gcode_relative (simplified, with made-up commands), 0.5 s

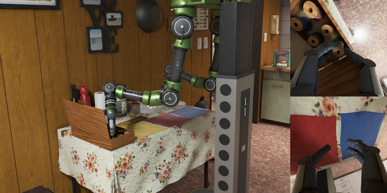R 466 -209 118, -2 -31 -95, -7 -95 31, 39, tips 0 -29 145, 12 27 147, -12 27 147. L 381 485 95, 0 0 -100, -72 70 0, 19, tips 0 20 145, 12 -16 146, -12 -17 146. Base. Camera -782 1545 647, 64 -74 -22, -76 -65 -3

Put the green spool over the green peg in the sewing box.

T1 G91 G1 X0.0 Y0.0 Z0.0 A0.0 B0.0 C0.0 S39.6
T2 G91 G1 X-0.4 Y-0.2 Z-10.7 A0.0 B0.0 C0.0 S4.6
